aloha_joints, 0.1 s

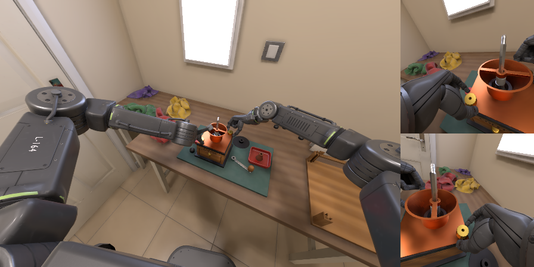R joints 83 30 -92 71 109 -45 3, 615 -51 127, -26 34 -91, 81 58 -2, 20, tips 12 16 104, 13 61 105, 5 36 58, -8 34 50, -18 34 45. L joints 99 38 -115 117 40 -67 135, 540 84 131, 21 -39 -90, -88 -48 0, 20, tips 12 -17 104, 13 -62 106, 5 -37 57, -8 -34 50, -18 -34 45. Torso joints 701. Base. Camera 135 14 574, 70 13 -70, 18 -98 0
[1.730, 0.656, -2.010, 2.050, 0.692, -1.161, 2.360, 0.25, 0.012, -0.017, 0.104, 0.013, -0.062, 0.106, 0.005, -0.037, 0.057, -0.008, -0.034, 0.050, -0.018, -0.034, 0.045, 1.443, 0.530, -1.601, 1.231, 1.911, -0.790, 0.046, 0.25, 0.012, 0.016, 0.104, 0.013, 0.061, 0.105, 0.005, 0.036, 0.058, -0.008, 0.034, 0.050, -0.018, 0.034, 0.045, 0.701, 0.000, 0.000, 0.000]

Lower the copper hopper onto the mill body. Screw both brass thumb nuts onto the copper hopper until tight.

[1.755, 0.502, -2.032, 2.010, 0.802, -1.418, 2.675, 0.13, 0.013, -0.022, 0.104, 0.013, -0.055, 0.106, 0.005, -0.036, 0.062, -0.008, -0.034, 0.056, -0.017, -0.033, 0.050, 1.388, 0.382, -1.467, 0.909, 2.109, -1.102, -0.485, 0.15, 0.013, 0.023, 0.105, 0.013, 0.056, 0.105, 0.005, 0.036, 0.062, -0.008, 0.034, 0.056, -0.018, 0.032, 0.050, 0.701, 0.000, 0.000, 0.000]
